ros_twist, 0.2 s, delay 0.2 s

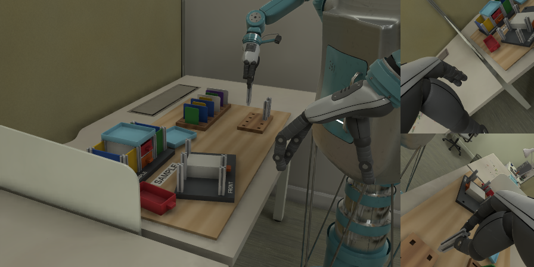R 254 -396 924, 2 6 -100, 41 91 6, 2, tips 15 34 123, 16 57 125, 6 45 62. L 329 362 1022, -1 0 -100, -87 50 0, 96, tips 15 12 123, 21 -106 124, 4 -106 125. Base. Camera 561 808 1278, -11 -91 -40, -99 11 2

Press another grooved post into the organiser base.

right_twist: {linear: {x: 0.095, y: 0.218, z: 0.007}, angular: {x: 0.00, y: -0.01, z: 0.11}}
right_gripper: {position: 0.000}
right_thumb: {thumb_x: 0.002, thumb_y: 0.028, thumb_z: -0.012}
right_index: {index_x: 0.010, index_y: -0.025, index_z: -0.014}
right_middle: {middle_x: 0.000, middle_y: 0.000, middle_z: 0.000}
left_twist: {linear: {x: 0.000, y: 0.000, z: 0.000}, angular: {x: 0.00, y: 0.00, z: 0.00}}
left_gripper: {position: 0.096}
left_thumb: {thumb_x: 0.000, thumb_y: 0.000, thumb_z: 0.000}
left_index: {index_x: 0.000, index_y: 0.000, index_z: 0.000}
left_middle: {middle_x: 0.000, middle_y: 0.000, middle_z: 0.000}
cmd_vel: {linear: {x: 0.000, y: 0.000}, angular: {z: 0.00}}
